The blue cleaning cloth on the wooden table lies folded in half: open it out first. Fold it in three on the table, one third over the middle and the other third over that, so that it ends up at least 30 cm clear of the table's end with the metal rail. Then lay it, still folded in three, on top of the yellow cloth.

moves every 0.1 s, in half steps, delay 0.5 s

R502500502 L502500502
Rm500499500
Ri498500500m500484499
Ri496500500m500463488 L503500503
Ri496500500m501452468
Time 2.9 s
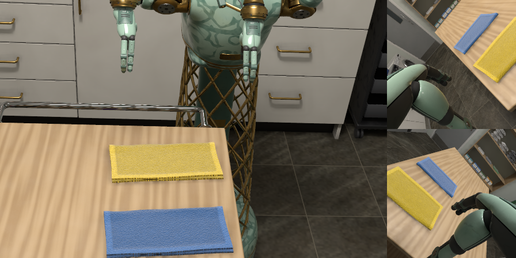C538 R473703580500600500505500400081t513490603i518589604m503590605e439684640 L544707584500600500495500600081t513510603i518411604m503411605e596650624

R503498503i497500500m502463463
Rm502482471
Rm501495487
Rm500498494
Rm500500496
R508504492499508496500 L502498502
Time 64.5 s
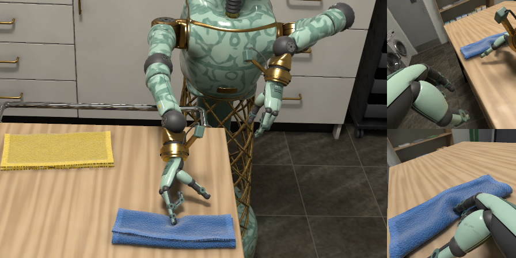C538 R513748501562559448428517432062t513489603i513590603m506537562e492718595 L550729553459591491477500597025t513486604i513435605m506464562e604686618

Ri501499501
hold
hold
hold
hold
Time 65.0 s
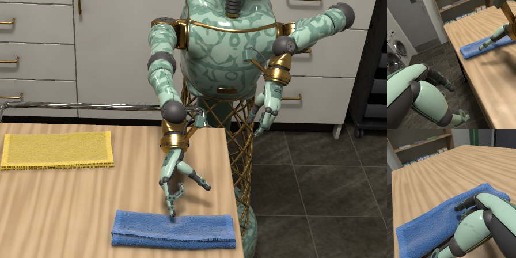C538 R513741501563558448428517433062t513489603i512590603m506537562e493715596 L550729553459591491477500597025t513486604i513435605m506464562e604686619

R484498523502500502500
R469496538503500503500
R451496554505500503500
R437498568509500506500e416458534
R432500575511498507500
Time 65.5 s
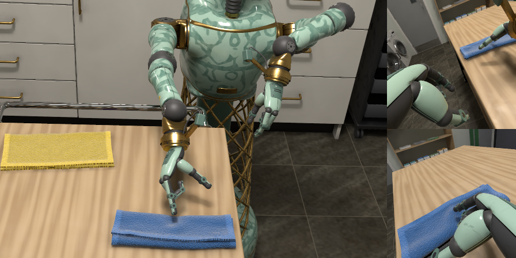C538 R513740501563558448428517433061t513489603i513589604m506537562e493715596 L550729553459591491477500597025t513486604i513435605m506464562e604686619

R429498576511498507500
R430498574510498509500
R430498574510498509500
R430498574512498509500
R430498572512498509500
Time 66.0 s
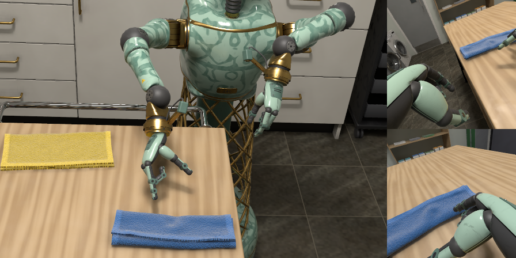C538 R498740515560564452427518434061t513489603i513589604m506537562e470701605 L549729553459591491477500597025t513486604i513435605m506464562e604685619

R428496572512498509500e448518556
R428496572512498509500e450528556
R431500570510498509500
R432502565510500509500
R439506554509500506500
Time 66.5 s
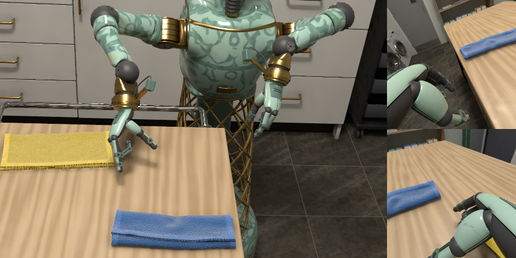C538 R478739535556572459427520435061t513489603i513589604m506537562e452699622 L549729553459591491477500597025t513486604i513435605m506464562e604686618

R447512543e477556528
R451518534e483558523
R455518529502500502500
R473510520
R491504510
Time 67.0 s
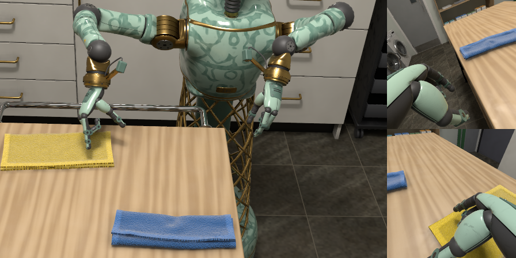C538 R458740553552578465426521436061t513489603i513589604m506537562e440709638 L549729553459591491477500597025t513486604i513435605m506464562e604686618

hold
hold
hold
hold
hold
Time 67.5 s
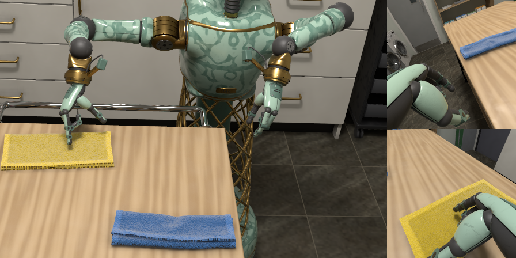C538 R449743559551579466426521436061t513489603i513589604m506537562e437720643 L549729553459591491477500597025t513486604i513435605m506464562e605686618

R499496504
hold
hold
R503510503
R502522502500498500500
R500522502
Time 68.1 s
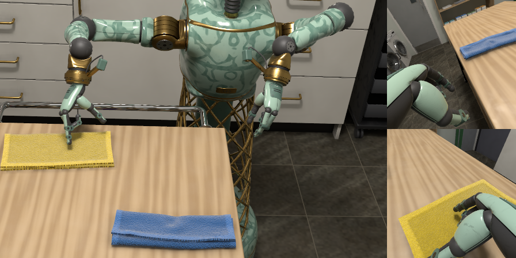C538 R449743559551579467426521436061t513489603i513589604m506537562e437720643 L549729553459591491477500597025t513486604i513435605m506464562e604686618

R502516502
R503514503
R503514505
R501508504
R505504503i500499500
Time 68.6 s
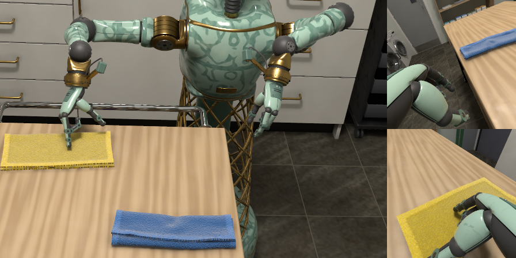C538 R448747558552579467427521435061t513489603i513589604m506537562e437721643 L549729553459591491477500597025t513486604i513435605m506464562e604686618

R531504501
R558504497
R579502495
R593502497i499497501
R599502498i499496501
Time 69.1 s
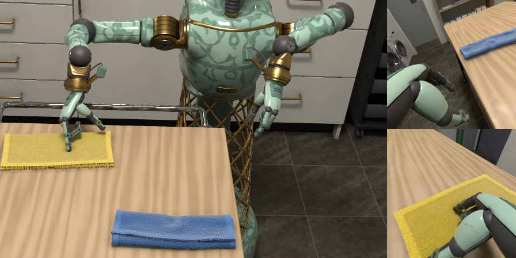C538 R449749559551579466426520435062t513489603i513590603m506537562e437722643 L550729553459591491477500597025t513486604i513435605m506464562e604686618

R597502495
R597502495e532452448
R597502497500500498500i498497501
R597502497
R597502495
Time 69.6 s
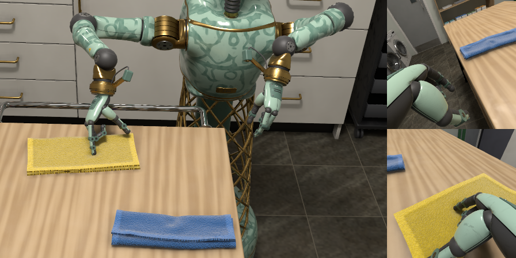C538 R469749557551579466426520436062t513489603i514591603m506537562e439712637 L550729553459591491477500597025t513486604i513435605m506464562e604686618

R597504495i499496501
R595504495i499494501
R583502496i500493501
R564502498i500493501
R536498502i500494502
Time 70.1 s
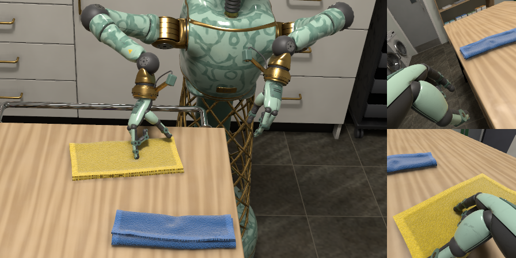C538 R495749554550579466426519436061t513489603i512590603m506537562e451699622 L549729553459591491477500597025t513486604i513435605m506464562e604686618

R514490503i500494502
R503474503i500494502
R501462504i500495501
R501464504i500505499e499496506
R502474502i500510498
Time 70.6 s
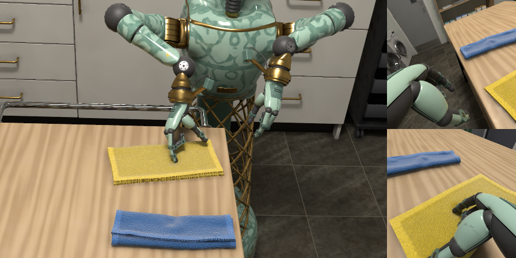C538 R513749553551579466426520436058t513489603i513584604m506537562e465693613 L550729553459591491477500597025t513486604i513435605m506464562e604686618

R502486502i500510498
hold
hold
hold
hold
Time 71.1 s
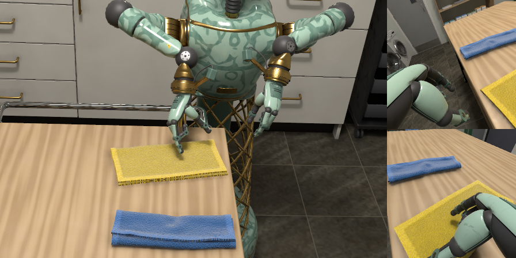C538 R514741553551579467426521436059t513489603i513583605m506537562e465691615 L549729553459591491477500597025t513486604i513435605m506464562e604686618

R499500479495502497500
R498500452490502491500
R499502432486502489500
R498502418480504487500
R498500411479504485500
R496500409477504484500
R497500407477504484500e530548460
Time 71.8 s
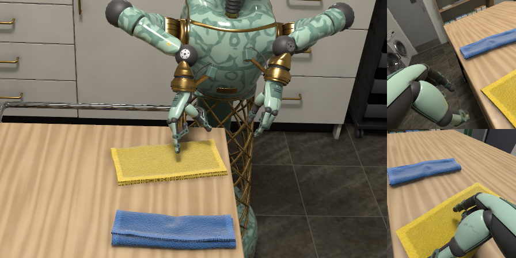C538 R513740549553577464426520436061t513489603i513589604m506537562e465692614 L549729553459591491477500597025t513486604i513435605m506464562e604686618

R498500409479504485500
R500502420481504485500
R501504431484504488500
R503506441
R504506454
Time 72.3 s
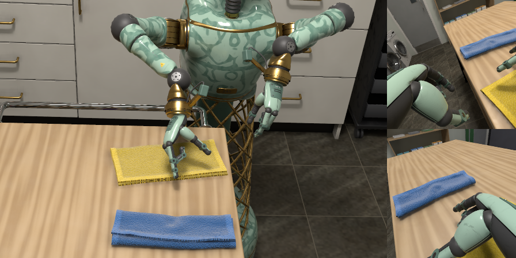C538 R513740524561562450427519434061t513489603i513589604m506537562e471701605 L549729553459591491477500597025t513486604i513435605m506464562e604686619

R503504478
hold
hold
hold
hold
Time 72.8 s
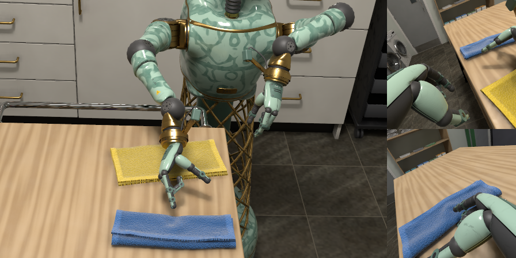C538 R512741503564550442427518434061t513489603i513589604m506537562e485714597 L549729553459591491477500597025t513486604i513435605m506464562e604686619

hold
R508514502500498500500
R515526499
R512528501
R507522506
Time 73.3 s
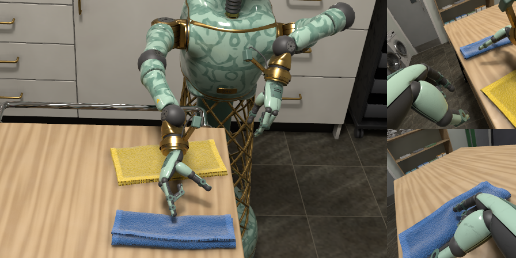C538 R512742501564550442427518434061t513489603i513589604m506537562e487715596 L549729553459591491477500597025t513486604i513435605m506464562e604686619

R502518511
R500516510
R500510510
R501502513498498500500
R502500525500494500500
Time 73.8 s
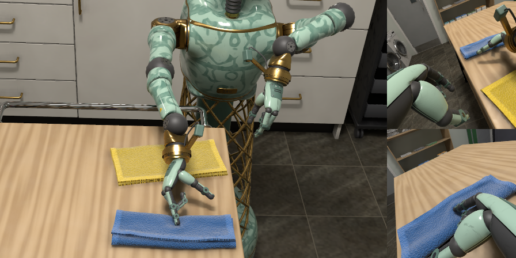C538 R515747499565550442427518433061t513489603i513589604m506537562e492721595 L550729553459591491477500597025t513486604i513435605m506464562e604686619

R501502541500492500500i498500500
R498504555500492500500
R498502563502490498500
R499502566502488498500i497499500
R500504562502488498500
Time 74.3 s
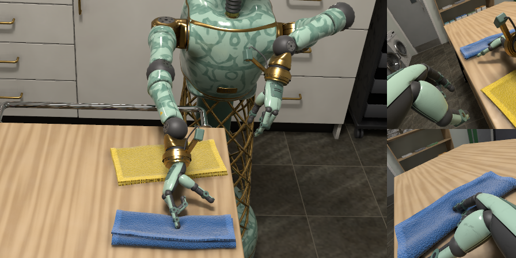C538 R515749500566549443429517432062t513489603i514589604m506537562e489719595 L550729553459591491477500597025t513486604i513435605m506464562e604686618

R503506560502488498500e450502520
R503506558502488500500i497498500e450510521
R502504554502488500500e459510519
R503504550502490498500e467508517
R503500533502494498500e481508510
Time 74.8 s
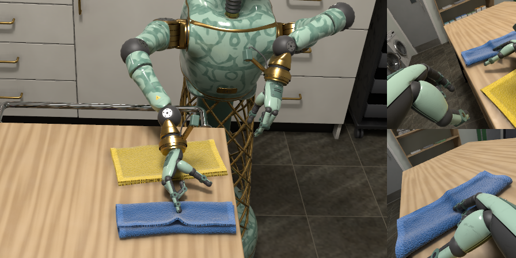C538 R515749515571549450436517425062t513489603i514590604m506537562e472709601 L549729553459591491477500597025t513486604i513435605m506464562e604686619

R503494515e495502503
R503482505e504492499
R503466503
R503462503
R501470504i501501500
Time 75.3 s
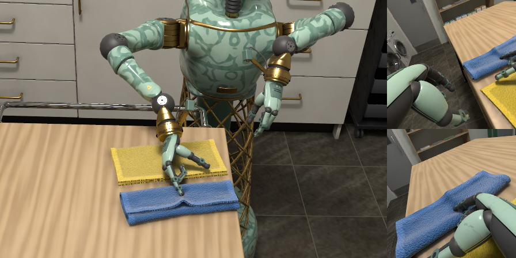C538 R515749527575549456442517420061t513489603i513589603m506537562e461711607 L549729553459591491477500597025t513486604i513435605m506464562e604686618

R501482504i502501500
hold
hold
hold
hold
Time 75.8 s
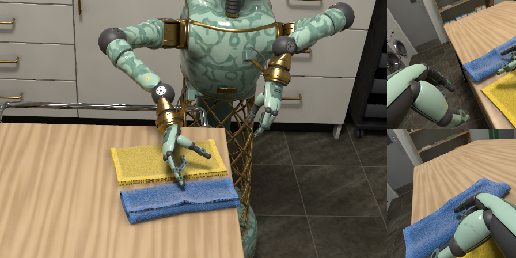C538 R515741528576549457443518420061t513489603i511588604m506537562e461707608 L549729553459591491477500597025t513486604i513435605m506464562e604686619

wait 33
R482498498500494510500t500510502i500490502 L489508487495498503500
R461498491498490520500t500517502i500482502 L472516471492496508500
R447498488498490526500t500516501 L461520463491496510500
R441496487497488530500t500511500i500488500 L458522458491496510500
R441494487497486530500t500510500i500491500 L458522458489494512500
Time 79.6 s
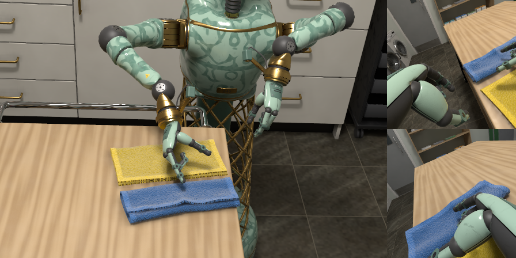C538 R515741528576549457443518420061t513489603i513589604m506537562e461706608 L549729553459591491477500597025t513486604i513435605m506464562e604686619

R441494487497486530500i500496500 L458522458489494512500
R443496487497486530500i500496500 L458522458489496512500
R445500488497486530500t500503500 L460522458489494512500
R454504485496490526500i500495499 L466524460490494510500
R467510482498492520500i500499500 L476526462492496508500
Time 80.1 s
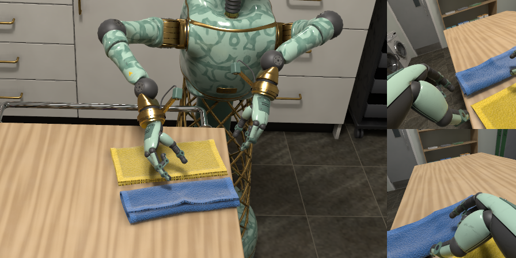C538 R500740524566566464450503414033t513508605i513569605m506537562e460703611 L539734542452586482473505596025t513486604i513435605m506464562e594690611

R484518478499494512500 L489528467
R499524477 L500528473
R505516489 L505518489
hold
hold
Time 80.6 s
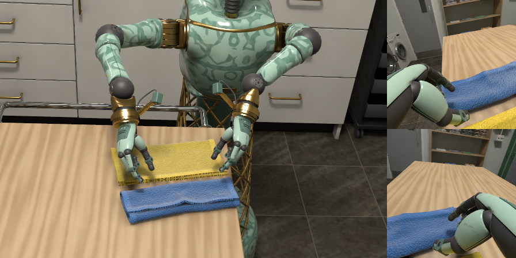C538 R485741519552579469460491409024t513513605i513563605m506537562e460708609 L528741529445579473468510594025t513486604i513435605m506464562e582701605

R502498509 L502498509
hold
hold
R505500505
R506500508 L505500507
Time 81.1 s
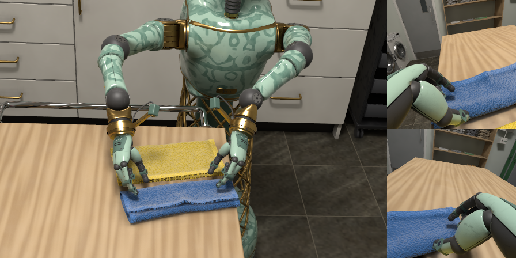C538 R484745515551580470461490408025t513513605i513565605m506537562e463711605 L527745524444578472468510594025t513486604i513435605m506464562e579706603

R508500508
L504500509
hold
hold
R503512507501502504500 L503514507
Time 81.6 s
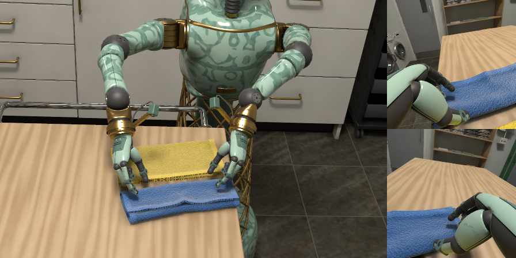C538 R485745515551580470461490408025t513513605i513565605m506537562e463711605 L527745524444578472468510594025t513486604i513435605m506464562e579706603

R503524507503502507500 L503526507
R503522507501500504500 L503524507
R503516507500500502500 L503518507
R503512507 L503514507
R503510507 L503512507
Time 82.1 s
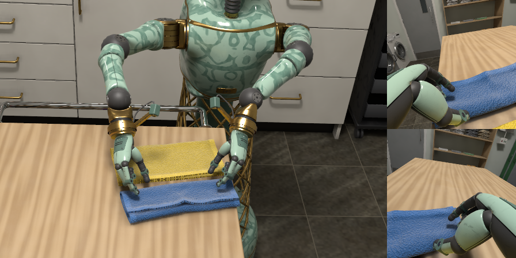C538 R485746515550581470461490409025t513513605i513565605m506537562e463711605 L527746525444578472468510594025t513486604i513435605m506464562e579707603

R503508507
hold
L503504505
hold
Rt499504500i500495500 Lt499495500i499504500
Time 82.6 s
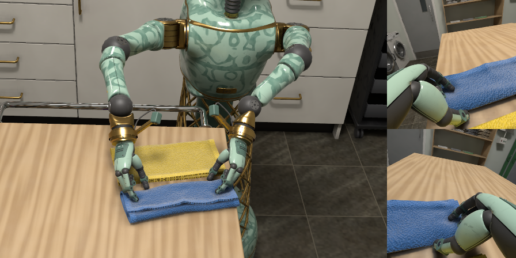C538 R485751515548582470461489409025t513513605i513565606m506537562e464712605 L527751525444578472468510594025t513486604i513435605m506464562e579709602

R503504505t499505500
Ri500495500 Lt499495500i499505500
Rt499505500i499494500 Lt500495500i500505500
Rt499505500i499494500
Rt499505499i499493499 Lt500496500i500505500
Rt500506499i500492499 Lt500496500i500505500
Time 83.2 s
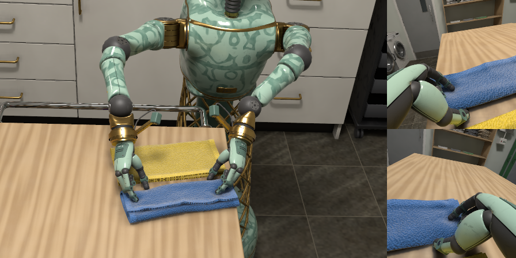C538 R485751515548582470461489409023t514515605i513564606m506537562e464712605 L527751525444578472468511594023t513485604i513435605m506464562e579709602

Ri500492499 Lt499496500i500505500
Rt500504500 Lt499496500i500506500
Ri500494500 Lt500496500i500506500
Rt499503500i500499500 Lt500496500i500507500
Rt499504500 Lt500495500i500503499
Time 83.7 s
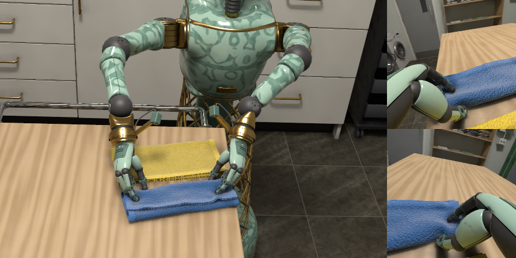C538 R485751515548582469461489409014t513522605i512560606m506537562e464712605 L528751525444578472468511594015t513479605i513438606m506464562e579709602

Rt500505500 Lt500495500
Rt500505500 Lt499495500
Rt500505500 Lt499494500
Rt500506500 Lt499494500i499501500
Rt500506500 Lt500493499
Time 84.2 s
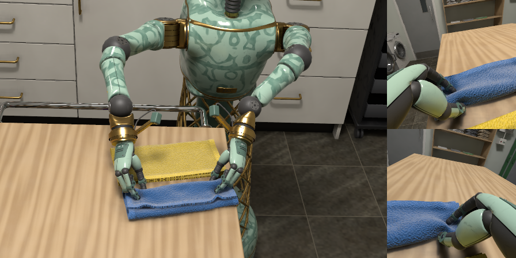C538 R485751515548582469461489409008t513526605i513556606m506537562e464712605 L528751525444578472468511594009t513474605i513441606m506464562e579709602

Rt500507499 Lt500492499
Rt499508499 Lt500492499i500501500
Rt499508499
Rt499507499 Lt500492497i501508498m500500499
Rt500506498i501493499 Lt500485494i501516496m500500497
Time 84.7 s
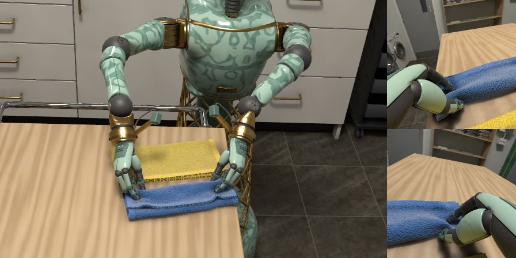C538 R485751515548582469461489409004t513531605i513557606m506537562e464712605 L527751525444578472468511594004t513468605i513440606m506464562e579709602

Rt501514495i502485496m500500498 Lt501481492i502521494
Rt501519493i503479494m500500497 Lm500500497
Rt501520492i502480493 Lm500500497
R502504502m500500497 L503504503
R500504500 L506504499m500500497
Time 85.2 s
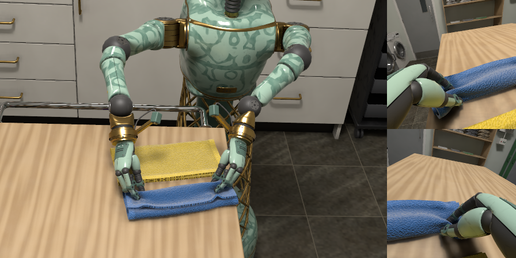C538 R485751515548582469461489409000t513536606i513558606m506537562e464712605 L527751525444578472468511594000t514463605i513440606m506463562e579709602

R498504500m500500497 L506504499
R498504498 L507506497m500500497
R497504495m500500497 L505506495
R497504495 L507504495i502517495m500500498
R497502495504500501500m500500498 L507504495502500500500m500499498
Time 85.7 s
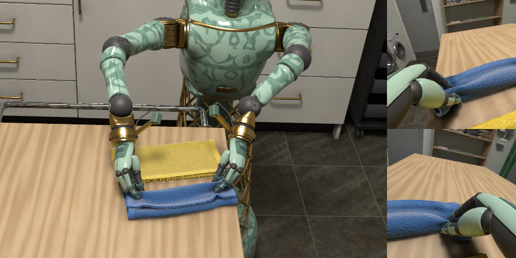C538 R485751515548582470461489408000t513538605i512555606m506537558e464713604 L527751525444578472468511594000t514461604i513443605m506463558e579709602

R497502495i503482494m500501498 L508504494504498501500
R497502497504502499500 L507504495506498501500
R495502497504502499500 L507504497
R495502497504500499500 L509502496504500501500
R497502497504500499500 L509502496506500501500
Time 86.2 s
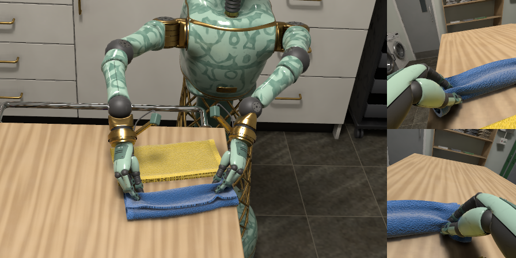C538 R485750514549582470461490408000t514537605i513554605m506537555e466715603 L528750523444578472468511594000t514461605i513443605m506463554e578712602

hold
R497502503502502500500i503483494
hold
hold
Rt500521492
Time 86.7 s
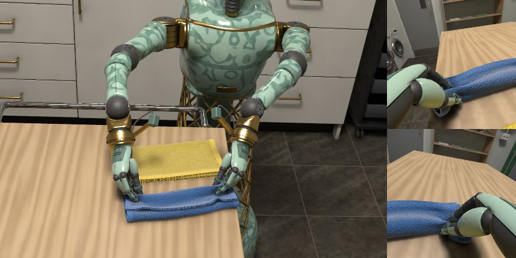C538 R484750512550583474462494408000t514536606i513553605m506538553e471717600 L528750522443578475468507595000t514461605i513444605m506462553e576715602

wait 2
R499484506 L507486506
R496466509i502483494 L506468510
R497456514 L506456512
R496450516 L507450514
R496452518i501482493 L506452518
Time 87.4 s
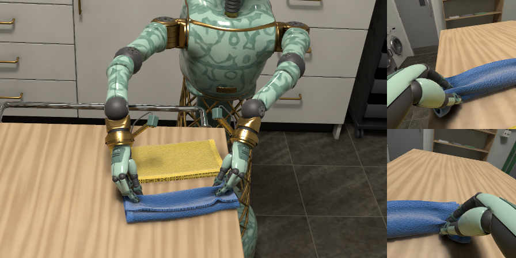C538 R484750511550583474461495408000t515536606i514553606m506538553e471717600 L528750521443578476468506595000t514461605i513444605m506462553e576715602

R498458518 L507458516
R499474514 L508476512
L508492508
L509498506500498500500
hold
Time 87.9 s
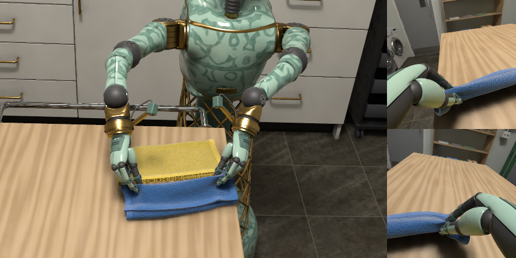C538 R483740512550583475461495408000t515536606i514553606m506538553e471711601 L528740522443578476468505595000t514461605i513444605m506462553e577709603

hold
hold
hold
hold
hold
